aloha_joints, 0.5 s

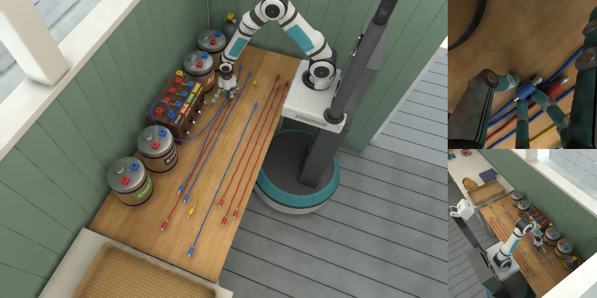R joints -8 39 118 -13 25 -152, 499 38 17, -2 -10 -99, -99 14 0, 28, tips 0 -21 146, 111 -36 131, 13 18 146, -13 18 147, -113 -37 129. Torso joints 667. Base. Camera 62 1152 1395, 20 -47 -86, -92 -38 0
[-0.141, 0.680, 2.057, -0.231, 0.444, -2.654, 0.17, 0.000, -0.021, 0.146, 0.111, -0.036, 0.131, 0.013, 0.018, 0.146, -0.013, 0.018, 0.147, -0.113, -0.037, 0.129, 0.667, 0.000, 0.000, 0.000]

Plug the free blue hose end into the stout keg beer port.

[-0.140, 0.686, 2.061, -0.242, 0.427, -2.644, 0.11, 0.000, -0.012, 0.147, 0.113, -0.037, 0.130, 0.013, 0.018, 0.146, -0.011, 0.015, 0.147, -0.112, -0.037, 0.130, 0.666, 0.000, 0.000, 0.000]
